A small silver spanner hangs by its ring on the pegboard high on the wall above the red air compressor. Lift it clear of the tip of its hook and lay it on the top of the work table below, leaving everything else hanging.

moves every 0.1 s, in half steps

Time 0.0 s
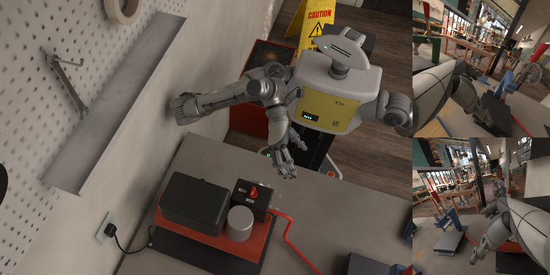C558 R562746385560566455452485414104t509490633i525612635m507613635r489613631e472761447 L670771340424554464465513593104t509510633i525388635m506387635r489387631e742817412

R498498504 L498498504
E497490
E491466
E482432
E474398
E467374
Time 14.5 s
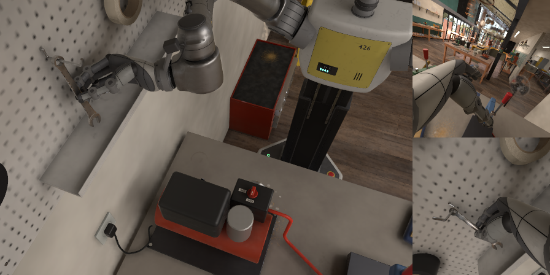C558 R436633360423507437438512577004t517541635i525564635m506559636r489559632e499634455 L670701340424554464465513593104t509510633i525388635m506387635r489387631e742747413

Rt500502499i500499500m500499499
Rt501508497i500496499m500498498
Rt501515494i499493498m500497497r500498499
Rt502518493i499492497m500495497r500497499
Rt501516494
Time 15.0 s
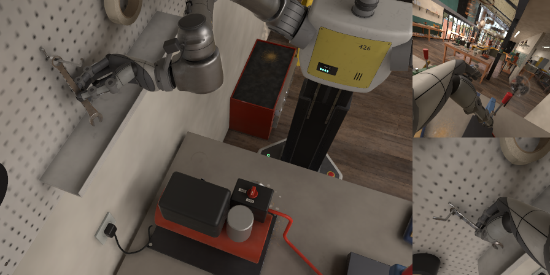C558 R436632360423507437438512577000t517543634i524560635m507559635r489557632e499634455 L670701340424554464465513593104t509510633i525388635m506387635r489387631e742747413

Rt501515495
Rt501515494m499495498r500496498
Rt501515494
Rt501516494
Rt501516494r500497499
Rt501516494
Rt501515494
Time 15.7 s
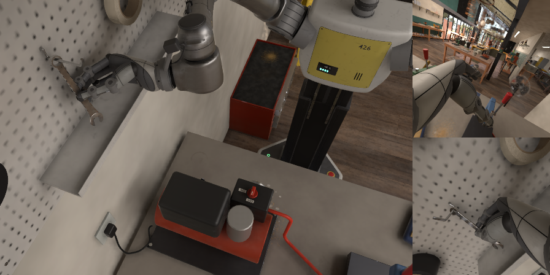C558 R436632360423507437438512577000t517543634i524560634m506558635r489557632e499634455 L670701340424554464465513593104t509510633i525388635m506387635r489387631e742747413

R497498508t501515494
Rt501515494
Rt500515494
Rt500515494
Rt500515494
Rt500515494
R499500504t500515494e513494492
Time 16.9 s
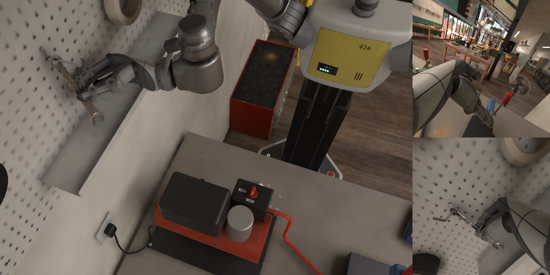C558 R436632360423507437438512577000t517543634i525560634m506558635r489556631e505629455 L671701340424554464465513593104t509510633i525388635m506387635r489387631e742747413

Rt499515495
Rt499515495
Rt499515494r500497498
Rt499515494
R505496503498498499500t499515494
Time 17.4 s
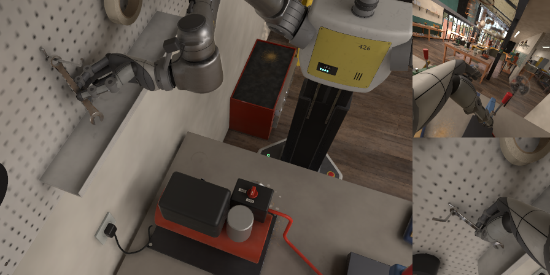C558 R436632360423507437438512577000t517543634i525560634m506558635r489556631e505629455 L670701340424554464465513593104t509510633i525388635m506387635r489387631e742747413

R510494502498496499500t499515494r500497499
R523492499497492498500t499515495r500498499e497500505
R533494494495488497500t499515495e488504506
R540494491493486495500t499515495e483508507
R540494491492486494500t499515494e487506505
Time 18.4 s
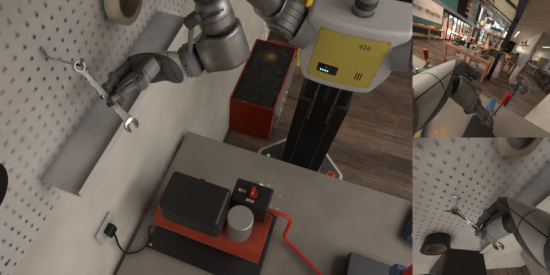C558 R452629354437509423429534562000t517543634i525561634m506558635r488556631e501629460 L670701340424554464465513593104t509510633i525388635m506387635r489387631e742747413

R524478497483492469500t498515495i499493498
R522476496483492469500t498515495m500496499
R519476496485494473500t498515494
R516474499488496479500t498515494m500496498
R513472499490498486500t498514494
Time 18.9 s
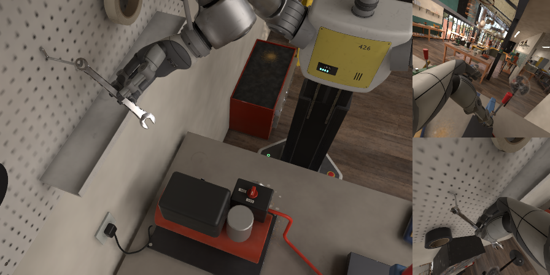C558 R458623352444513418438560551000t517544634i525561635m506558635r488556631e502629459 L670701340424554464465513593104t509510633i525388635m506387635r489387631e742747413

R516468499494498491500t497514494
R519466496t497514494
R533468491t497515494r500499500
R550478484t497515494
R555488484t497515494
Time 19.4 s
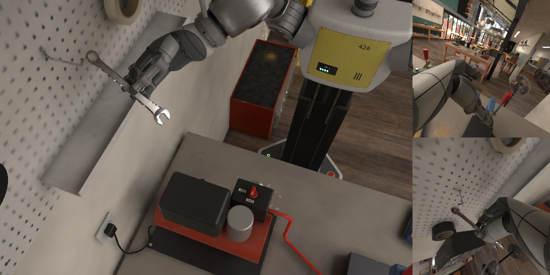C558 R467616348445513417440562550000t517543634i525561635m506558635r488556631e508628455 L670701340424554464465513593104t509510633i525388635m506387635r489387631e742747413

R545494488t497514495r500498499
R525496495t497514495
R506498502t497514495
Rt497515494m500496499
Rt497515494
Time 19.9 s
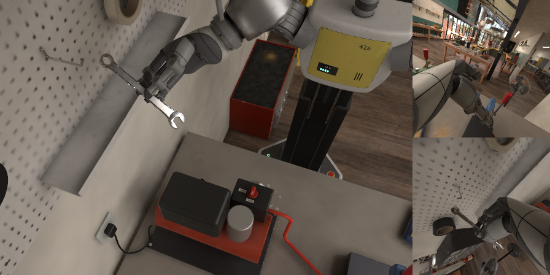C558 R472616347445513417440562550000t517543634i525560635m506558635r488556631e511627452 L670701340424554464465513593104t509510633i525388635m506387635r489387631e742747412

Rt497515494
Rt496515494 E500510
Rt496515494 E500535
Rt496515494i499492497 E500569
Rt496515494r501499500 E500601
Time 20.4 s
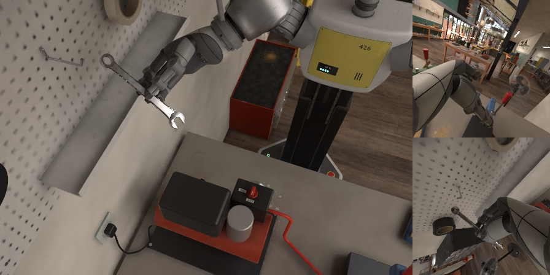C558 R472616346445513417439562550000t517543634i525560635m506558635r488556631e511627452 L671701340424554464465513593104t509510633i525388635m506387635r489387631e742747413

Rt496515494m500496498 E500622
Rt496515494 E500625
Rt496515494r500498499 E500610
Rt496515494 E500577
Rt496515494
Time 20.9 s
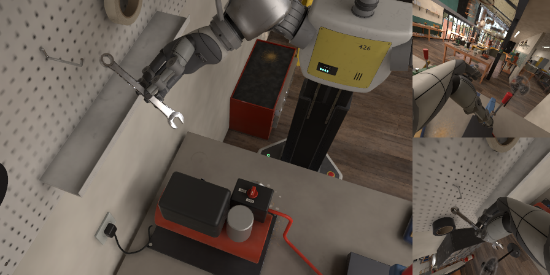C558 R472616347445513417439562550000t517543634i525560635m507558635r489556631e511627452 L670701340424554464465513593104t509510633i525388635m506387635r489387631e742747413

Rt496515494
Rt496515494
Rt496515494
Rt496515494r500499500
Rt496515494
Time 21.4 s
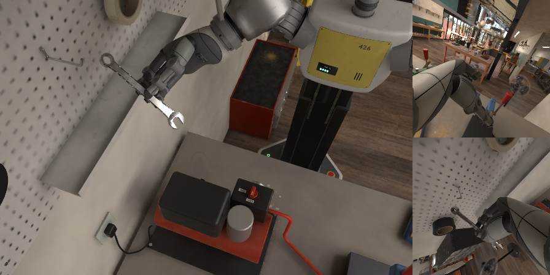C558 R472616347445513417439562550000t517543634i525560635m507558635r489556631e511627452 L670701340424554464465513593104t509510633i525388635m506387635r489387631e742747413

Rt496515494
R505506506502502501500t496515494r500498499
R515516506505502503500t496515494
R525526505510504507500t496515494
R533534506513506509500t495515494
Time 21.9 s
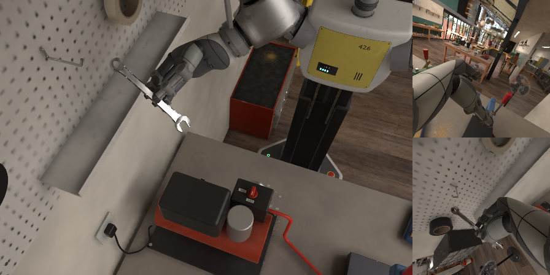C558 R475620347443515419439558554000t517543634i525560635m507558635r489555631e512626452 L670701340424554464465513593104t509510633i525388635m506387635r489387631e742747413

R543550508519508511500t495515494
R556566510525510513500t495515494
R566578514531510512500t495515494
R570584519535510512500t495515494
R568588525535508512500t495515494e535498474
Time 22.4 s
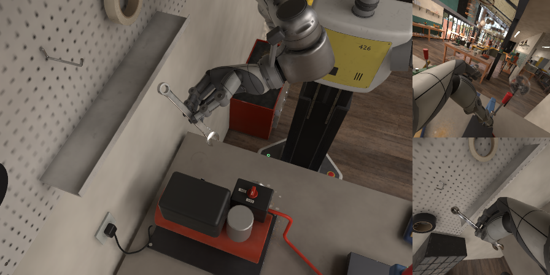C558 R491639350435526429438535570000t517543634i525560635m507558635r489555631e518626448 L670701340424554464465513593104t509510633i525388635m506387635r489387631e742747413

R566590531536506511500t495515494e533500477
R563588536536502508500t495515494
R560588539538498505500t495515495
R556588542537494503500t495515495e517502485
R552590544538490502500t495515494e526494494
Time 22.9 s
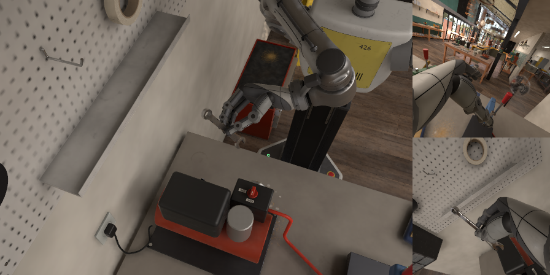C558 R507663359433542438435507575000t517543634i525560635m507558635r489555631e523625445 L670701340424554464465513593104t509510633i525388635m506387635r489387631e742747412

R547590548537486499500t495515494e521494498
R546590549537482499500t495515494
R539586549536478498500t495515494
R536584547534476497500t495515494
R531582546531474497500t495515494
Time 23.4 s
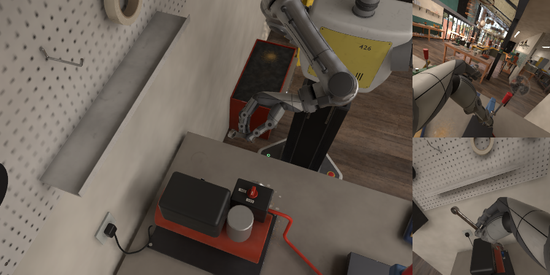C558 R519686370444560443422486561000t517543634i525560635m507558635r489555631e525624446 L670701340424554464465513593104t509510633i525388635m506387635r489387631e742747412

R528582544531472497500t495515494
R525578544528472498500t495515494
R525576544527470497500t495515495e489508495
R521576544527470497500t495515495
R519576543526468498500t495515494
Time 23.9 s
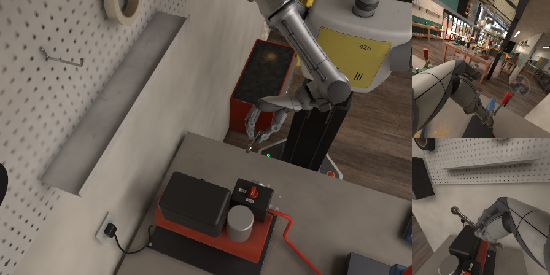C558 R526707381460574446409475533000t517543634i525560635m507558635r489555631e521626445 L671701340424554464465513593104t509510633i525388635m506387635r489387631e742747412

R516578540524468500500t495515494
R516580540524466500500t495515494
R514582539523466499500t495515494
R514582539522466500500t495515494
R514588539520466502500t495515494
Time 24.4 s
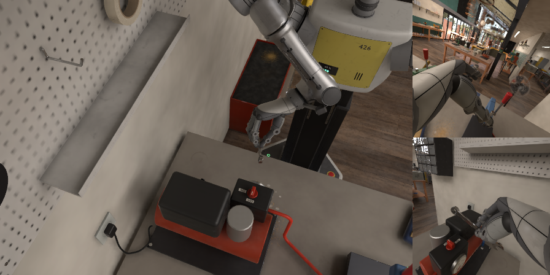C558 R531729390475584452404471499000t517543634i525560635m507558635r489555631e518632439 L670701340424554464465513593104t509510633i525388635m506387635r489387631e742747412

R514592539519466504500t495515495
R514598539518466505500t495515495
R511604540518466505500t495515494
R510608538517468507500t495515494
R509610536515470510500t495515494
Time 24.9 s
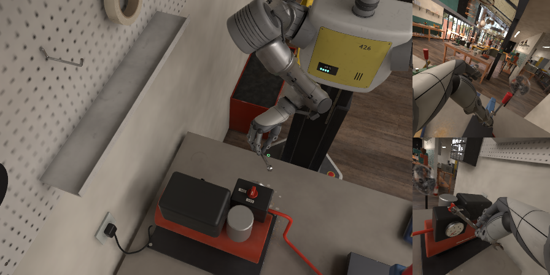C558 R534756400483590460411468466000t517543634i525560635m507558635r489555631e522647423 L670701340424554464465513593104t509510633i525388635m506387635r489387631e742747412

R509610533512476514500t495515494e556608412
R509610533510480514500t495515494e570618417
R508612530509484516500t495515494e566630426
R508614527507486517500t495515495e557642440
R504614522507492517500t495515495e535652461
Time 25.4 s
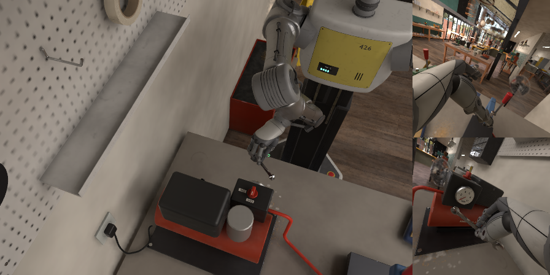C558 R537786406476590464423460450000t517543634i525560634m507558635r489555631e537680403 L671701340424554464465513593104t509510633i525388635m506387635r489387631e742747412

R502614521506496519500t495515495e525648474
R502616518505500521500t495515494e532642486 Le500502500
R503616517505504521500t495515494
R504610512504506519500t495515494
R503602509503508517500t495515494
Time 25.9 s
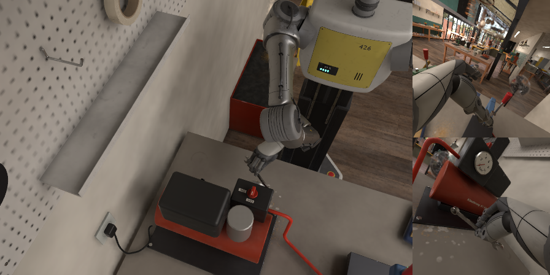C558 R537815410460586469430449449000t517543634i525560635m507558635r489555631e545716400 L670701340424554464465513593104t509510633i525388635m506387635r489387631e742747413

R503586507504508515500t495515494
R502568504505506511500t495515494
R501546503503504507500t495515495
R501532503502504504500t495515495
R498518503501502503500t495515495r500499500
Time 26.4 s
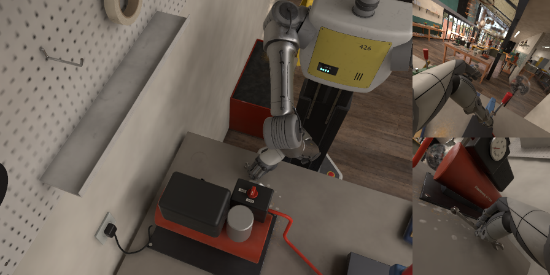C558 R537829410451583474432445451000t517543634i525560634m507558635r489555631e549732403 L670701340424554464465513593104t509510633i525388635m506387635r489387631e742746412

Rt495515494
Rt495515494
R501498503t495515494r500498499
Rt495515494
Rt495515494
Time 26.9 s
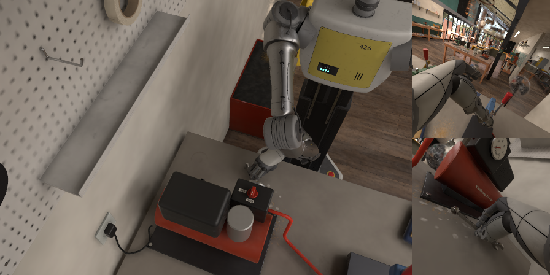C558 R537830410451583473432445451000t517543634i525560634m507558635r489555631e549733403 L670701340424554464465513593104t509510633i525388635m506387635r489387631e742747412

R499498502t495515494
R500498500t495515495
Rt495515495
Rt495515494m500497499
Rt495515494
Rt495515494
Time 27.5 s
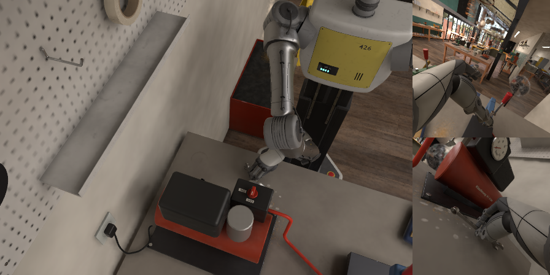C558 R537830410451583473432445451000t517543634i525560635m507558635r489555631e549733403 L670701340424554464465513593104t509510633i525388635m506387635r489387631e742747412

Rt495515494
R499504502t495515494
R499508502t495515494
R498510503t495515494e489512505
R498510503t495515494e481516506
R498512503t495515494e481516506
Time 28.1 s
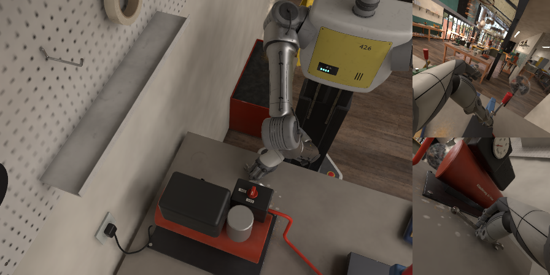C558 R537832410451583473432445451000t517543634i525560634m507558635r489555631e547736404 L671701340424554464465513593104t509510633i525388635m506387635r489387631e742747412

R499512502t495515494e484514506
R499498502t495513495m499496498e503498499
Rt494512495i498491496
Rt495513495
Rt495514495i499492497m500496498
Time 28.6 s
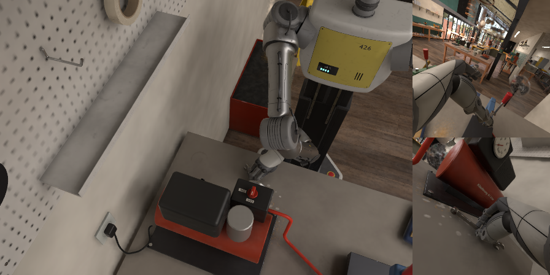C558 R537832410451583473433445451000t517543634i524560634m506558635r489556631e547736404 L670701340424554464465513593104t509510633i525388635m506387635r489387631e742747412

Rt495514495
Rt495514495
Rt496510497i499495498m500497499r500499500
Rt499503499i499498499m500499499
R499498504t500499500i499500500m500501500r500501500
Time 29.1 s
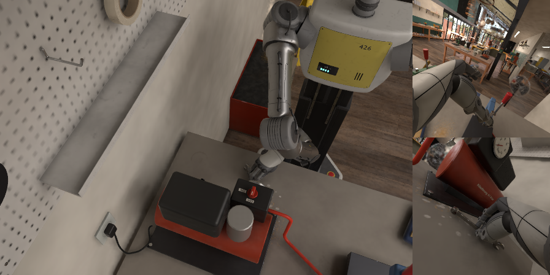C558 R537832410451583473432445451001t517543634i524561635m506559635r489556631e547736404 L670701340424554464465513593104t509510633i525388635m506387635r489387631e742747412

R502496504i500501500
R502496504t500499500m500501500r500501500
R502496504t500499500i500501500m500501500r500501500
R504494505t500497500i500503500m500503500r500504500
R504494505t499492500i500508500m500509500r500508500
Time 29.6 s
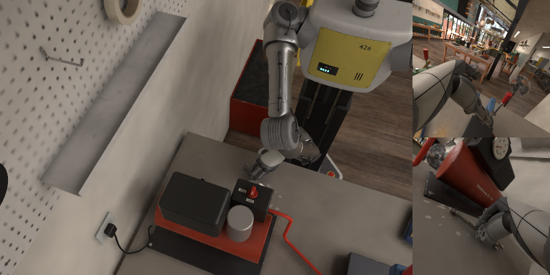C558 R538831410451583473432445451007t517539634i524564635m506561635r489559631e547736404 L670701340424554464465513593104t509510633i525388635m506387635r489387631e742747412

R504492505t498489500i500511501m500512500r500510499
R505486506t498488500i500513501m500513500r500513500
R507476507t498489500i500512501m500511500r500515500
R509458508i500507500
R510440510i500502500
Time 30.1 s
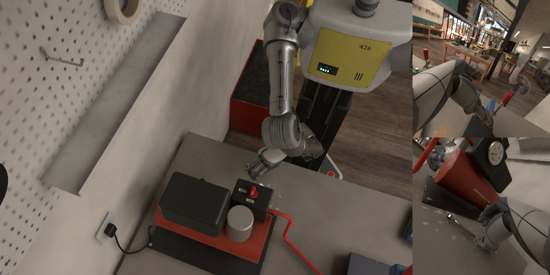C558 R540826411451583473432445451038t514524634i524580636m506578635r489578631e548732403 L670701340424554464465513593104t509510633i525388635m506387635r489387631e742747412

R513424509i500499500
R513418509
R510426510
R509440508
R505458506
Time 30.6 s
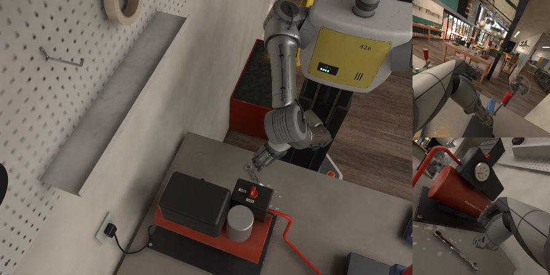C558 R543807413451583473432445451040t514523634i524579636m506579635r489579631e549719400 L670701340424554464465513593104t509510633i525388635m506387635r489387631e742747412

R504474505
hold
hold
R499498502
hold
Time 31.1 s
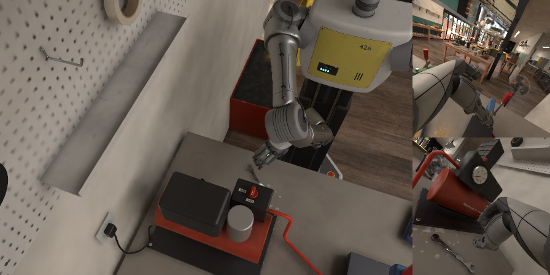C558 R544805413451583473432445451040t514523634i524579636m506579635r489579631e549716400 L670701340424554464465513593104t509510633i525388635m506387635r489387631e742747412

hold
R498500503
hold
hold
hold
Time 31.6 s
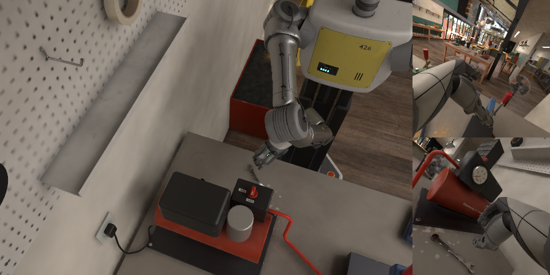C558 R543805413451583473432445451040t514523634i524579636m506579635r489579631e549716400 L670701340424554464465513593104t509510633i525388635m506387635r489387631e742747412

done
